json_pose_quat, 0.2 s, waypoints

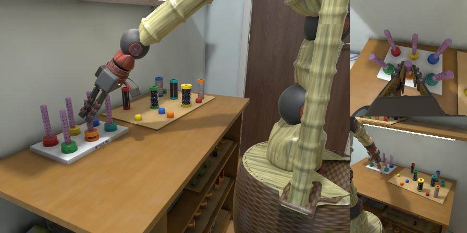R 589 337 109, 57 25 -78, 39 -92 -2, 16. Camera -102 790 390, 57 -74 -36, -80 -60 -1
{"arm": {"position": [0.589, 0.337, 0.109], "rotation": [0.072, -0.927, -0.183, -0.321], "gripper": 0.016}}

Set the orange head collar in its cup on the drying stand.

{"arm": {"position": [0.588, 0.338, 0.102], "gripper": 0.007}}
